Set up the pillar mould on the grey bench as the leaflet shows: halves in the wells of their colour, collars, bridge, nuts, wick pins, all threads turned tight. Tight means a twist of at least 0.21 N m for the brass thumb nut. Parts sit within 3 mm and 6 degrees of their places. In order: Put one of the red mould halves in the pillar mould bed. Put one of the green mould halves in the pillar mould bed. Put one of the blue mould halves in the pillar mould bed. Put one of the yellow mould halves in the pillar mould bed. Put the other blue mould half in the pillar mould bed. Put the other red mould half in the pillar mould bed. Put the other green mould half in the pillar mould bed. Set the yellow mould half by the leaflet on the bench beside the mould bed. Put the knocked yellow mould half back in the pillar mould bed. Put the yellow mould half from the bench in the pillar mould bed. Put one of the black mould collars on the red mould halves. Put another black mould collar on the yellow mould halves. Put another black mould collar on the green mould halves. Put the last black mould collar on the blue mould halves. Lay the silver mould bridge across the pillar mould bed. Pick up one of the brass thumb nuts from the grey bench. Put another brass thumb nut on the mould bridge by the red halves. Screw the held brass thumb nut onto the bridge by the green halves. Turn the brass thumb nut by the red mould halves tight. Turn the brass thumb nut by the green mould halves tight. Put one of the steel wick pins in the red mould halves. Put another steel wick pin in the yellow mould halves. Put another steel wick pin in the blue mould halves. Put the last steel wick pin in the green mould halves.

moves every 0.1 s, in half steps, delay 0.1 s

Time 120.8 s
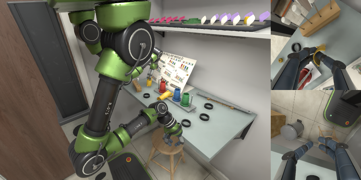C532 R539658362510599503414507551013t500484646i512514647m488514647e453599313 L521633514463589474527537589000t500507645i512495646m488494647e470604465

L490510493516500482500
L492514494515502483500
L494518495511502488500
L496516495506500492500
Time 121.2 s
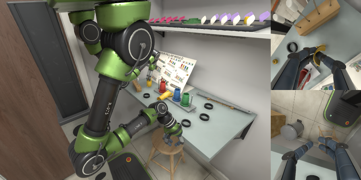C532 R539658362510599503414507551013t500484646i512514647m488514647e453599313 L520636513472594483531526591000t500507645i512495646m488494647e463608460

hold
hold
hold
hold
hold
